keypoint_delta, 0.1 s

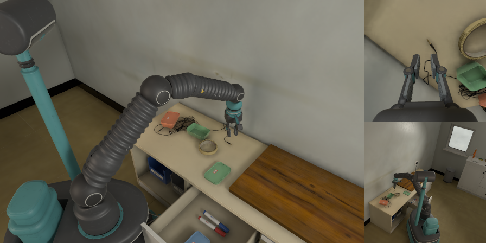R 204 817 959, 4 100 7, -99 5 -17, 22. Camera 1282, -3 61 79, 100 4 0

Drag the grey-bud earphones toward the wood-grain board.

R497507500495501502498501490
